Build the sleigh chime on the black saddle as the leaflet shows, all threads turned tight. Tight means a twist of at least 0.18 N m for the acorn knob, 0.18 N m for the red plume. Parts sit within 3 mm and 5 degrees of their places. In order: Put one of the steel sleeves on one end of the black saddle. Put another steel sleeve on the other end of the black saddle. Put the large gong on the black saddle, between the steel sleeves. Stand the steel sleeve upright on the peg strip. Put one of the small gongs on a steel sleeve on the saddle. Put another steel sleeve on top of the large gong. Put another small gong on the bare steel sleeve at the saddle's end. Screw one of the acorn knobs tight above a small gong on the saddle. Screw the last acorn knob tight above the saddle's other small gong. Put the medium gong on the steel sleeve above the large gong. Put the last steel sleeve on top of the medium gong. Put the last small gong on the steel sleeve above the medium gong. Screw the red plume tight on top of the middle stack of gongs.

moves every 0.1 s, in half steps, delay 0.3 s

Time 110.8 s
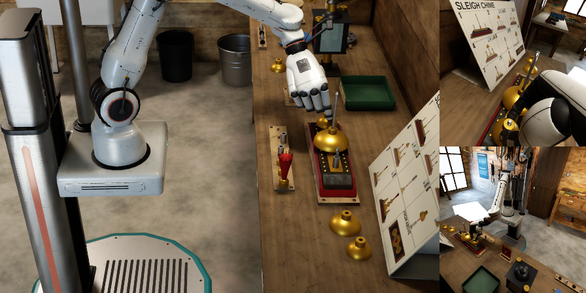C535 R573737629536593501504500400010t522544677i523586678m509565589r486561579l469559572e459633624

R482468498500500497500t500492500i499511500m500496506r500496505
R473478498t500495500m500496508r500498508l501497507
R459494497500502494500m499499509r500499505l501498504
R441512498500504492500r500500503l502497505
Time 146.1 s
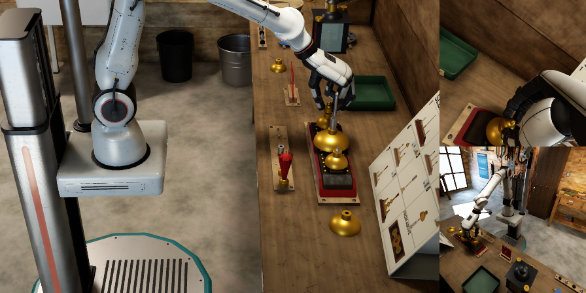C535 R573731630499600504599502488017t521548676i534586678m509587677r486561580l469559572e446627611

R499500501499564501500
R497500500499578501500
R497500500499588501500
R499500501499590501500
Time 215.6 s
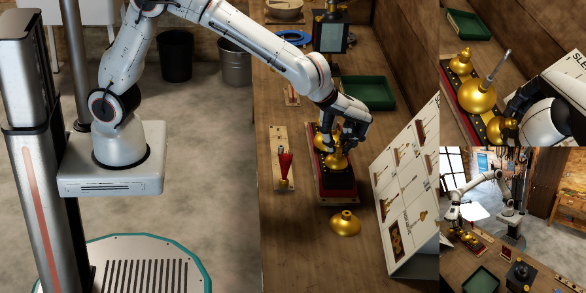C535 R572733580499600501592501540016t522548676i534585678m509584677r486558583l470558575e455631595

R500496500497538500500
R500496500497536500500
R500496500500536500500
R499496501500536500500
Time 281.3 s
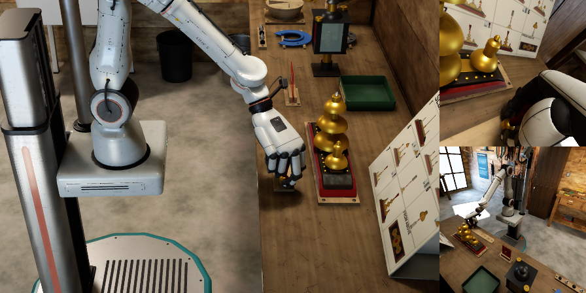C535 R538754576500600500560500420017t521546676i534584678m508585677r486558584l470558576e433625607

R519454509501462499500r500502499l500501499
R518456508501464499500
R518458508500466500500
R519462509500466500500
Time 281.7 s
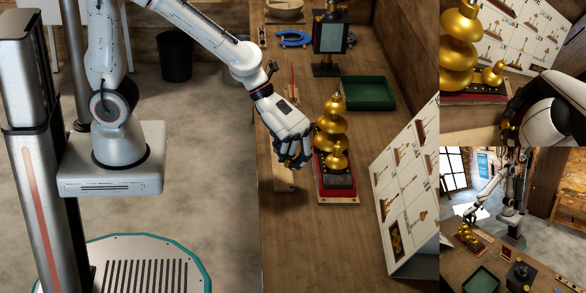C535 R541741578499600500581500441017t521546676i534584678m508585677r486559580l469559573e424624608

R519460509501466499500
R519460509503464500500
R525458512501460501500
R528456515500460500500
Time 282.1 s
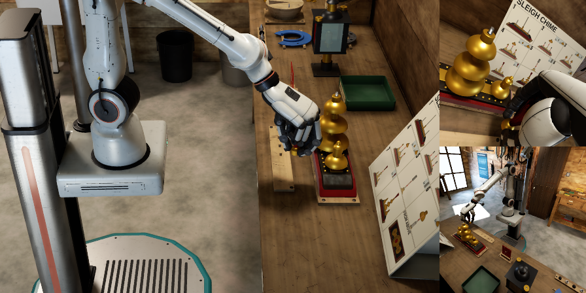C535 R545732580499600499594500465017t521546676i534584678m508585677r486560580l469560572e422624608

R529454517501458499500
R533448518503452500500
R542442521503444500500
R547438524503438500500
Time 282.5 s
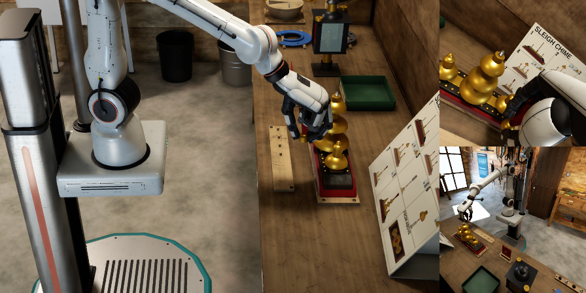C535 R551723583499600499600501493017t521546676i534584678m508585677r486560580l469560572e424624608

R549440526503434500500
R548444529503432500500
R547450530501434501500
R544456527503434503500
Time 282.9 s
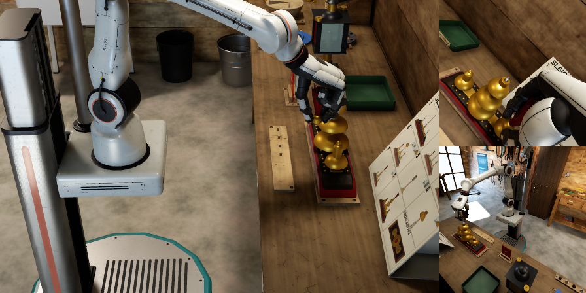C535 R559711587500600499594501533017t521546676i534584678m508585677r486560580l469560572e434625604

R541464527503432503500
R534474525503432503500
R530482527503432503500
R523492528503434503500
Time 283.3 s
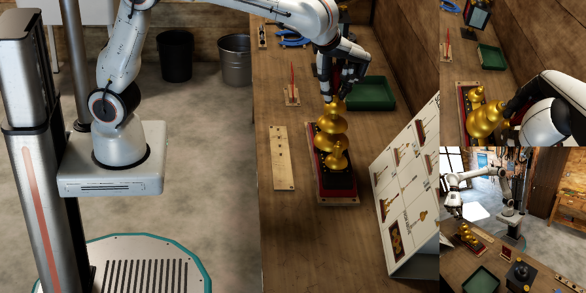C535 R570700593500600499567501575017t521546676i534584678m508585677r486560580l469560572e453630598

R516500529501436504500
R503506527500448503500
R495514527500462503500
R489510518501480504500
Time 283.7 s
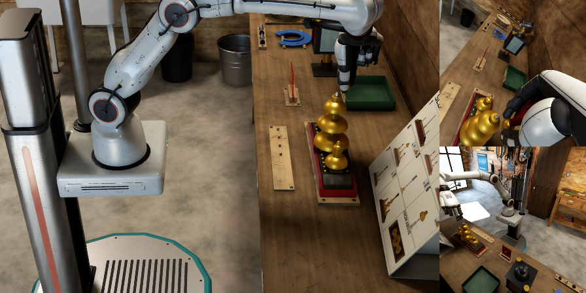C535 R577695599501600500521500598017t521546676i534584678m508585677r486560580l469560572e475643593

hold
R496502501500500503500
hold
hold
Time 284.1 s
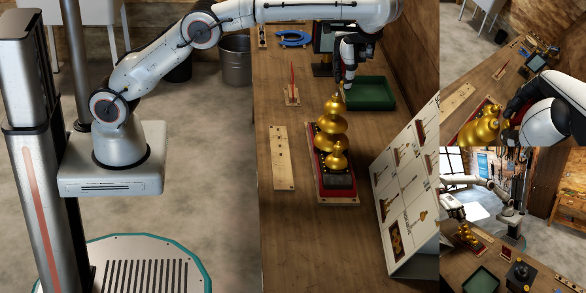C535 R577697604501600500492500600017t521546676i534584678m508585677r486560580l469560572e486652593

R487502501499500501500
R476506503497500500500
R477510505
R486512502499500499500t500519494m500492497r499501499
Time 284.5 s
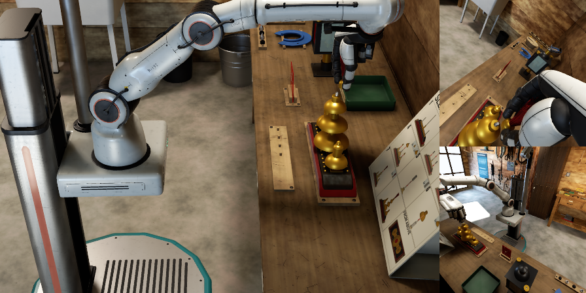C535 R577697604500600500492500600017t521546676i534584678m508585677r486560580l469560572e486653594

R494512500
R497508500
R497506500
R497506500
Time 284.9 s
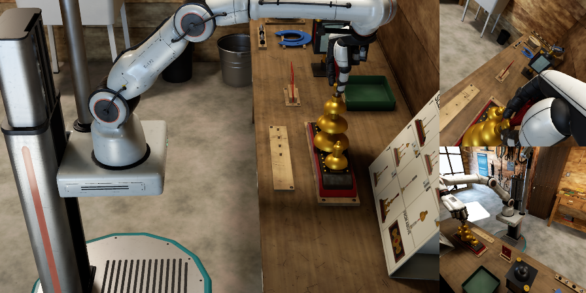C535 R574700605500600499492501600017t521546676i534584678m508585677r486561580l469560572e481648595

R497508500
R497510500
R497508500
R499502501
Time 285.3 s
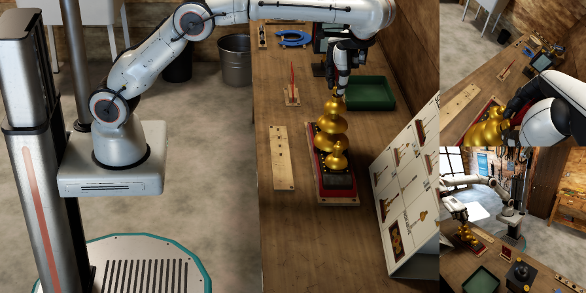C535 R573702605500600499492501600017t520546676i534584678m508585678r485561579l469560572e481647595

Rt503518495
hold
hold
R499502501500506500500t502520494i498490497m500491497
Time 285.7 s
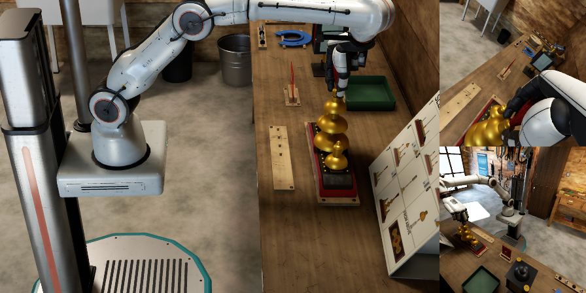C535 R573703605500600499492501600017t520546676i534584678m508585678r485561579l469560572e481647595

R499502501500518500500
R499500501500540500500
R499500501500562500500
R497500500499580499500
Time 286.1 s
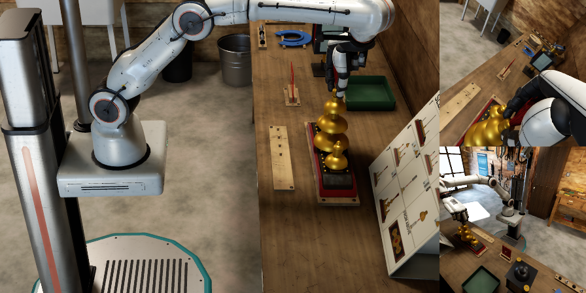C535 R573704605500600499493501600017t520546676i534584678m508584677r485561579l469560572e480647595

R497500500500586497500
R497500500500584497500
R499500501500580497500
R499500501499576496500
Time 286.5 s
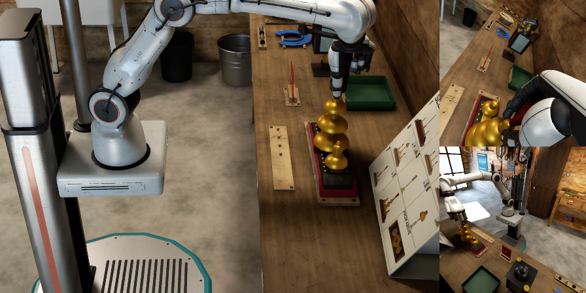C535 R573704605498600498535502594017t520546676i534584678m508584677r485561579l469560572e467637597

R499500501499568496500
R499500501497560497500
R499500501499556499500
R499500501499554499500t504521494i498491497m500492497
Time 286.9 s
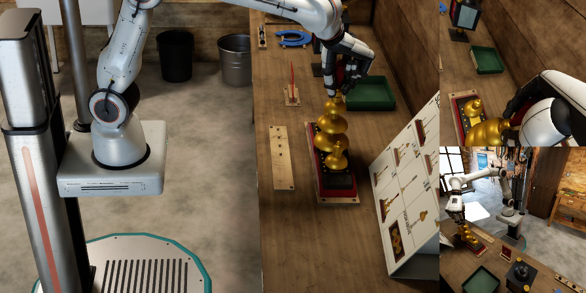C535 R573704605497600500582502557017t520546677i534583678m508584678r485561579l469560572e450629602

R499500501499552499500
R499500501499552499500
R499500501500552500500
R499500501499552501500
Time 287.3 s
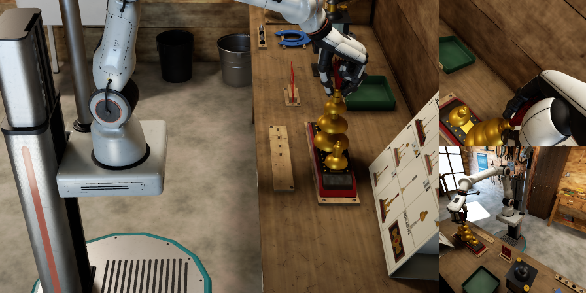C535 R573704605498600501599502517017t520546677i534583678m509584678r485561579l469560572e441626606

R500500503499554501500
R500500503497558500500
R499500501497566500500
R499500501499572501500
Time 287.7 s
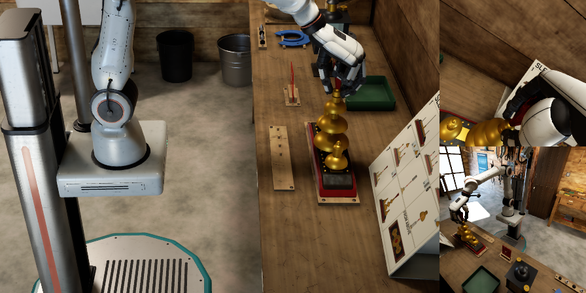C535 R573704605498600502598502478017t520546677i534584678m509584678r485561579l469560572e438625608

R501500501499578501500
R501500501499584501500
R500500500499588501500
R500502500500588503500
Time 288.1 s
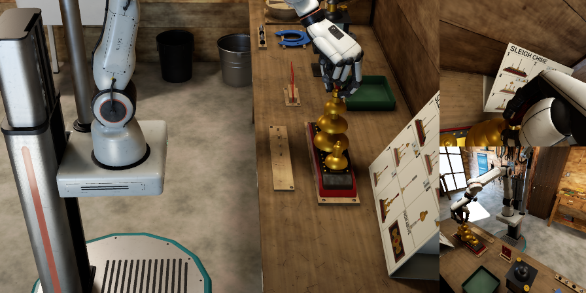C535 R573704605499600502576502435017t520546677i534584678m509584678r485561579l469560572e443626610

R500502500500586503500
R500502500500582503500
R500502500500570503500
R500502500500556503500
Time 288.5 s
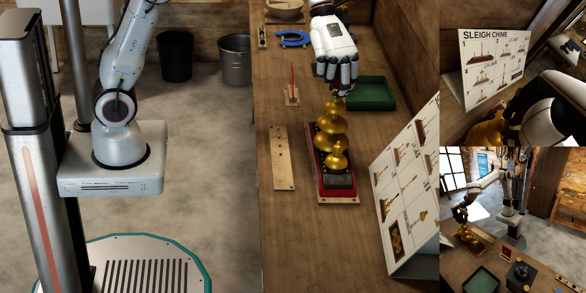C535 R573704605501600502522502402017t520546677i534584678m509584678r485561579l469560572e459632615

R500502500501536501500
Rt505520494
hold
hold
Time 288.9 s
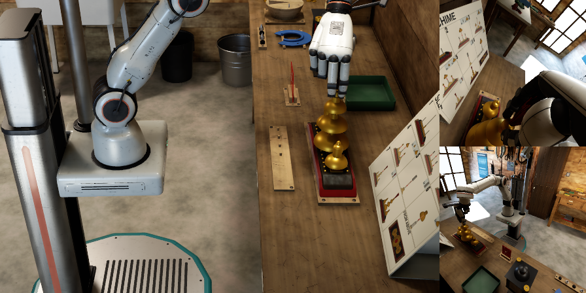C535 R573704605501600501470501405017t520546677i534584678m509585678r485561579l469560572e476643618

Rt503513496i498493498m500494498
R499500499500496500500t500503499i500498499m500499499
R499502499500490500500t500499500i500501500m500501500
R500502500500480500500t500499500i500502500m500502500
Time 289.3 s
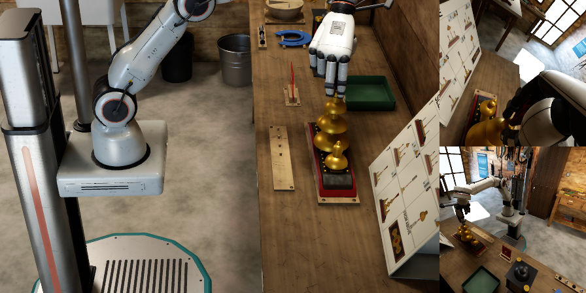C535 R573704605501600501464502407017t521546677i534584678m509585678r485561579l469560572e479645618

R499502499500456500500t500498500i500502500m500502500
R497498500501436499500t500498500i500502500m500502500
R496496498503424497500t500495500i500506500m500505500r500499502l500499502
R497496500503416497500t500497500r501495505l501497507
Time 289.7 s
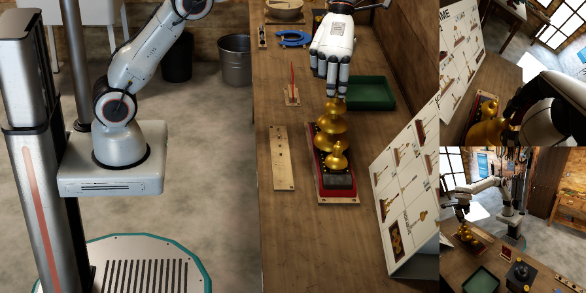C535 R574704605500600501472501404021t521544677i534586678m509587678r485561579l469560572e476643618

R496498498502412496500t501499500r500497508l501498505
R496496498502412496500r500499505l501498507
R496496498502412496500r500500503l501499506
R497496497500416494500r500500503l501498504
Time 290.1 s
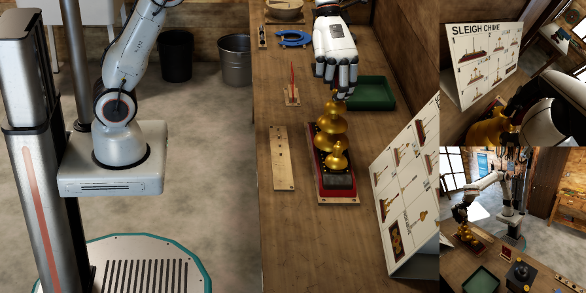C535 R574705605498600503526503403030t521540677i534591678m509591678r486559582l469558575e460633615

R497496497500424494500r500500503l501500502
R497494497502434496500r500500503l501500502
R497494497502442496500r500500503
R497496497502446496500r500500503
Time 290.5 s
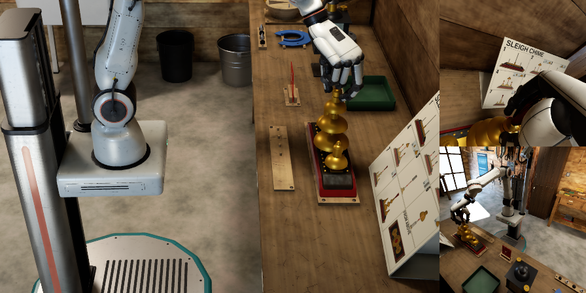C535 R573705605497600502579504439031t521540677i534592678m509592678r486557588l469556583e444627610

R497496497503446497500
R499498496503448497500
R500498497501448499500r500500501
R499498499501446499500
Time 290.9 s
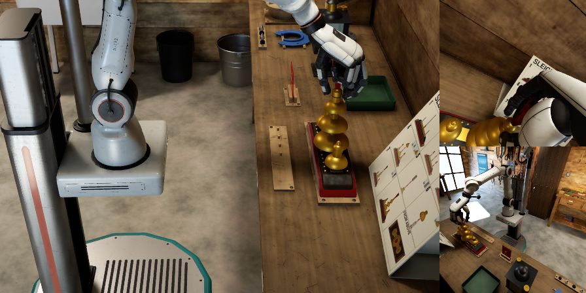C535 R573705605497600501598503481031t521540677i534592678m509592678r486557592l470556585e439626608

R499496499501444499500
R500498497503444497500
R499498499501440499500
R497500497501432499500
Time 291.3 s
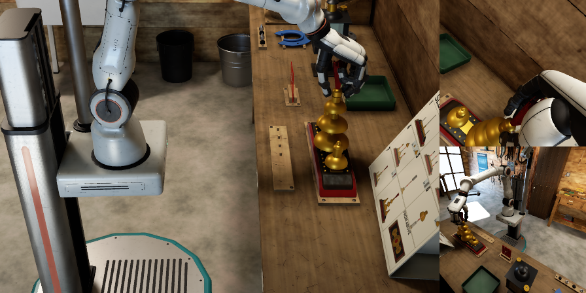C535 R573705605498600500598502521031t521540677i534592678m509592678r486557594l470556585e442626606

R499498499503428500500
R499498499501422501500
R499500499501418501500
R497500500501414501500
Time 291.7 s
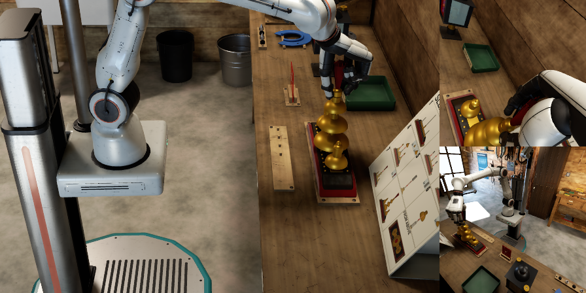C535 R573705605500600499578501562031t521540677i534592678m509592678r486557594l470556585e451629602

R497500500501422501500
R497498500501436504500
R497498500501456504500
R499500501500478503500
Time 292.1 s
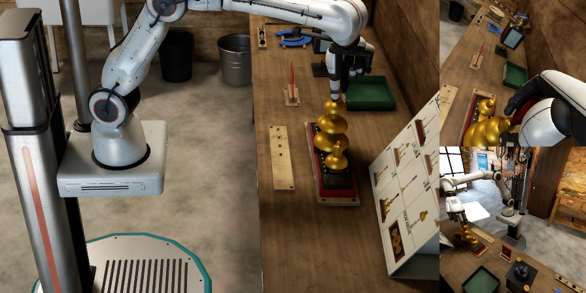C535 R574705605501600499529500596031t521540677i534592678m509592678r486557594l470556585e468637597

hold
hold
hold
hold
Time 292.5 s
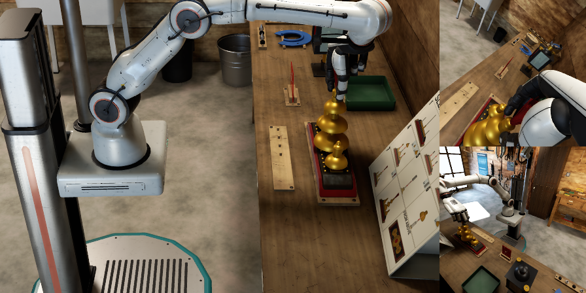C535 R574705605501600500495500600031t521540677i534592678m509592678r486557594l470556585e479646595

hold
R496498498
hold
hold
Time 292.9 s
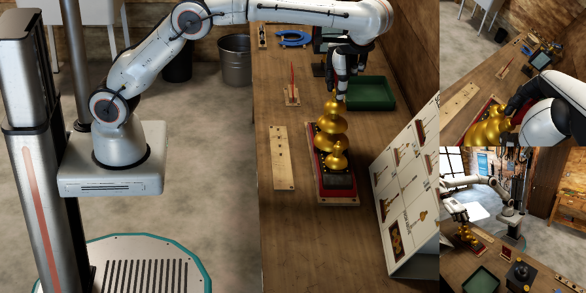C535 R574705605500600500495500600031t521540677i534592678m509592678r486557594l470556585e480646595

hold
R497498500500502500500t500505500i500495500m500496500
Rm500495500
R497496500500504500500t500505500i500495500m500495500
Rt500505500i500495500m500495500
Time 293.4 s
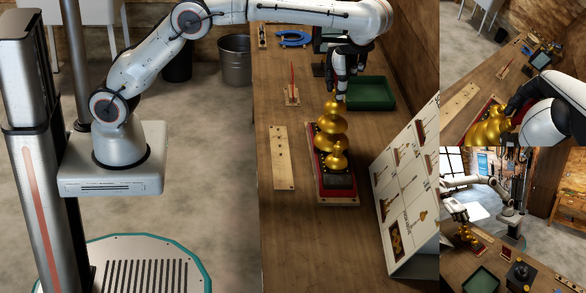C535 R573705605500600500495500600030t521541677i534592678m509592678r486557594l470556585e480646595

R497498500500504500500t499500500i500495500m500495500
R497498500500504500500t500499500i500497500m500500499
R499498499500508500500t501509497i499497498m500497498r500500499l500500499
R499498499501516499500t502518495i498494498m500494497r500500496l500500496
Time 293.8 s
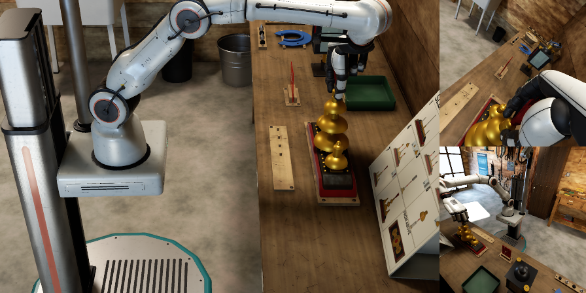C535 R573705605500600500497500600019t521545677i534586678m509586678r486557594l470556585e479646595

R497498500501540499500t502516496l501500496
R497498500499564499500t501514496i499493498r500500496l501501496
R497496503499580499500t501515495i499492497m500493497r500500496l501501496
R496496501500588497500t501517495i498491497m500492497r500500496
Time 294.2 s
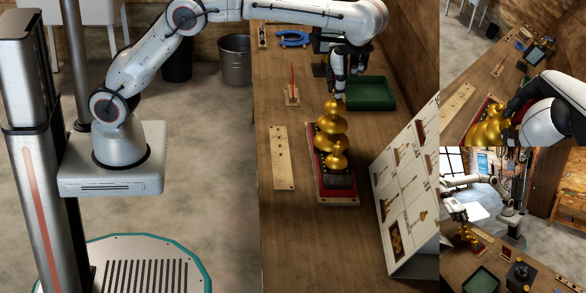C535 R573705604499600500508500600017t522547676i534585678m509585678r486557591l470556582e477644595

R497496500502584496500t502520494m499491497r500501496l500501497
R497496500499578496500r500501496l500501497
R499496501497572497500i498491497r500501496l500501497
R499496501499564496500r499501497l500501497
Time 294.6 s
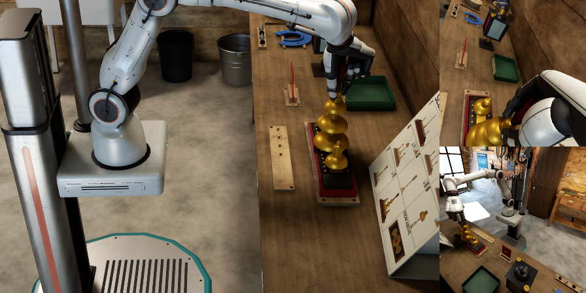C535 R573705605498600500562501578016t521547676i534584678m509585677r486557586l470557578e460633599

R497496500497558497500
R497496500497556497500r499502498l500501498
R499496501499552499500
R499496501499550499500
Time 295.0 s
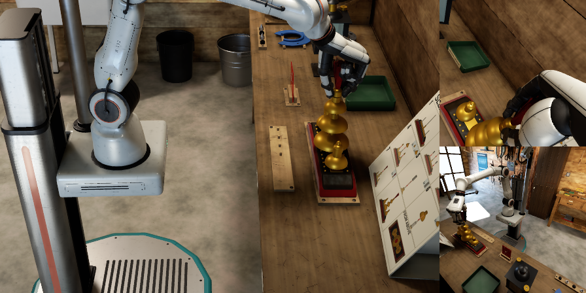C535 R573705605499600501593501537016t522548676i534584678m508585678r486558581l469558574e445627604

R499496501497548500500t501519494r500502499
R499496501497550500500
R499498501497552500500
R499498501499554501500
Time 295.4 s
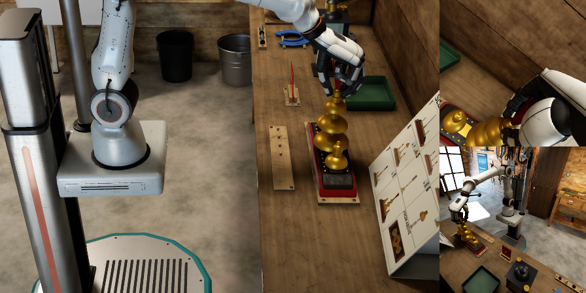C535 R573705605500600501600500498016t522548676i534585678m508585678r486560580l469559572e438625607

R499498501499558501500
R499498501499566501500
R500498500499574501500
R500498500499582501500
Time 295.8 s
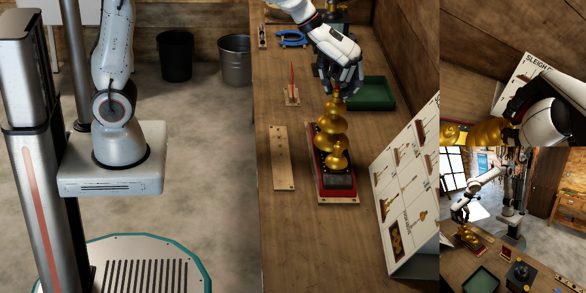C535 R573705605500600501592500460016t521548676i534585678m508585678r486561579l469559572e438625609

R499498499499588501500
R499498499500588503500
R499498499498588504500
R499498499498584504500
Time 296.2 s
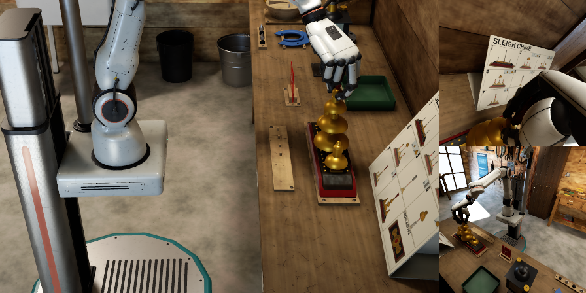C535 R573705605501600501555500416016t521548676i534585678m508585678r486561579l469559572e447627612

R499498499501580504500
R497498497503568503500
R497498497501550504500
R496498498500526503500
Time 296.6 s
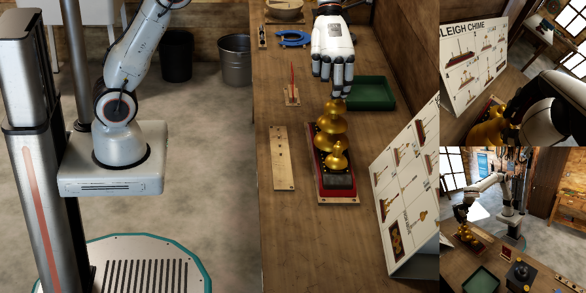C535 R574705605501600499495499400016t522548676i534585678m508585678r486561579l469559572e465636617

R496498498501510501500
R496498498
hold
Rt500514496i499493498m500494497
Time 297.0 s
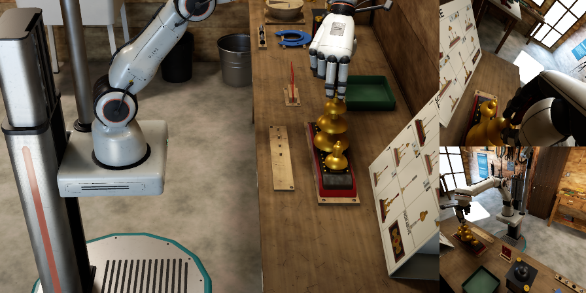C535 R574705605501600499464500407016t522548676i534584678m508585678r486561579l469559572e478645619

Rt500505499i500498499m500498499
R496498498501496501500t500499500i500501500m500501500
R497498500500490500500t500499500i500501500m500501500
R497498500500480500500t500499500i499502500m500502500
R496498498500458500500t500498500i500503500m500502500
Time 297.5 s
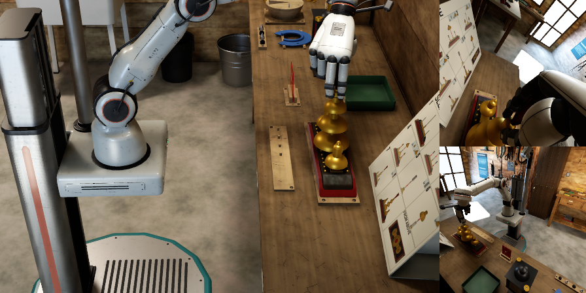C535 R574705605500600500464500407017t522547677i534585678m508585678r486561579l469559572e479645619

R496498498500436500500t500495500i500506500m500506500r500499502l500499502
R496498501501422499500t499495499i500505500
R496496501501416499500t499497500m501503500r500497508l501497507
R496496501500414497500t499499500r500498506l501499504
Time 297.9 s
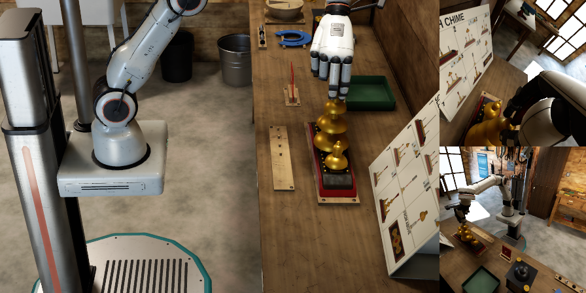C535 R574705605499600500487499401023t522544677i534588678m508588678r486561580l469559572e473641618

R494496500500412497500l502497505
R496496498500414497500t500501500r500500503l501498504
R496496498502414496500
R496496498503424497500r500500503l500500503
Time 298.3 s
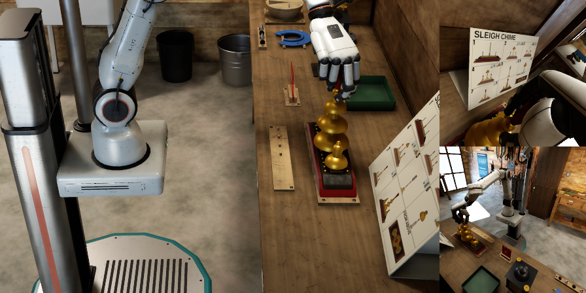C535 R573705605499600500548500412031t521540677i534592678m509592678r486558587l469557578e455630614

R497496497501436499500r500500503
R497498497500440497500r500500503l501501502
R497498497502444496500
R497498494503448497500r500499502
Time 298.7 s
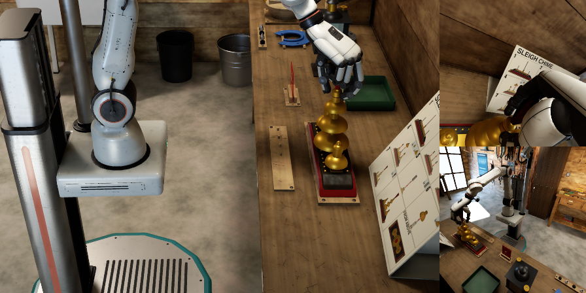C535 R573705605498600500589501455030t521541677i534592678m509592678r486558591l470555583e440626610

R499496496501450499500l500500501
R500496497501450499500
R499498499501448499500
R499500499503448500500
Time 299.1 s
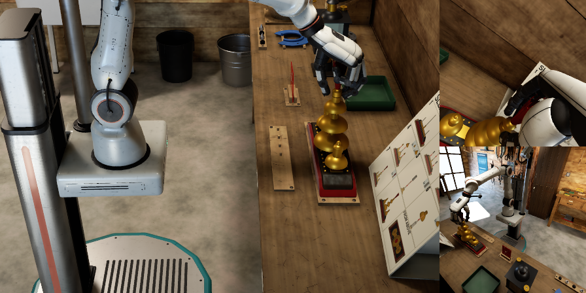C535 R573705605499600499600501494030t521541677i534592678m509592678r486557594l470555584e437625608

R499498499503448500500
R500498497503442500500
R500500497503436500500
R499500499501432501500
